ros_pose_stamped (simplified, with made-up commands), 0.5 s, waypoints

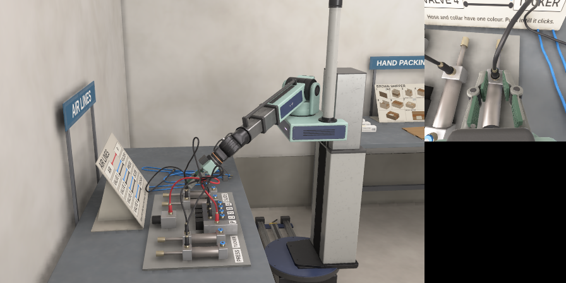R 631 480 898, 74 11 -66, 14 -99 0, 25. Base. Camera 632 2211 1591, -5 -96 -28, -100 6 -1
pose: {position: {x: 0.6311, y: 0.4801, z: 0.8976}, orientation: {x: -0.908, y: -0.065, z: -0.412, w: 0.030}}
gripper: {position: 0.0248}
base: {forward: 0.0000, left: 0.0000, turn_left: 0.000}

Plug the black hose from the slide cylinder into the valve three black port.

pose: {position: {x: 0.6034, y: 0.4305, z: 0.9330}, orientation: {x: -0.940, y: -0.152, z: -0.301, w: 0.046}}
base: {forward: 0.0000, left: -0.0001, turn_left: 0.000}
